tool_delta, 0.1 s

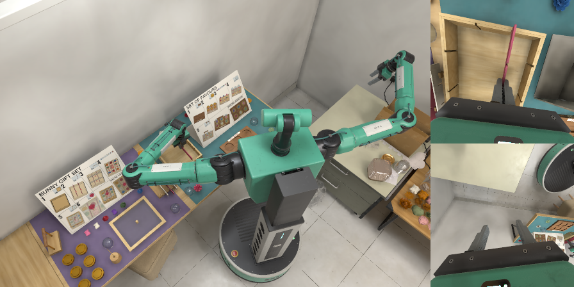R 873 1348 1290, -42 89 18, -40 0 -92, 62. L -238 1562 980, -3 100 3, 78 0 63, 2. Base. Camera 1630, -2 84 54, 100 2 0

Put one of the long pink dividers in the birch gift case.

L499500502500501500498 B500500500
